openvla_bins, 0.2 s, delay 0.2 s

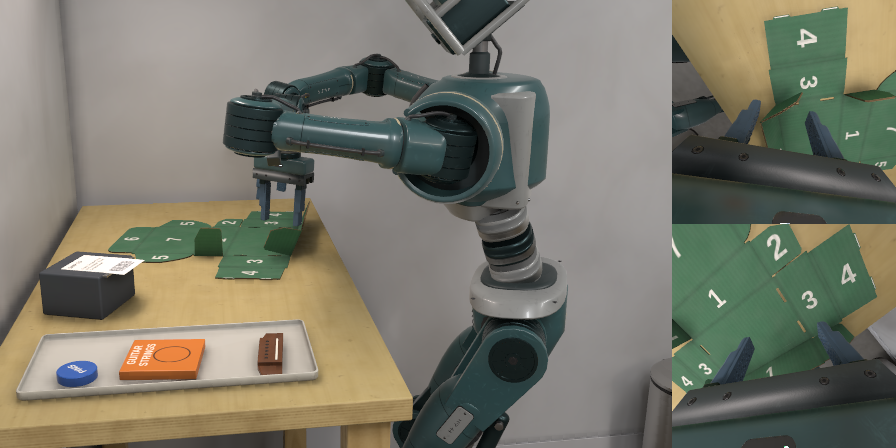R -143 -75 1777, -13 94 32, 40 -24 88, 85. L -108 -14 1575, -7 97 25, -92 -16 37, 61. Base. Camera 512, 0 -96 -27

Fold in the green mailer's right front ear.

155 128 126 122 181 142 148 116 129 123 123 181 144 255 128 128 128
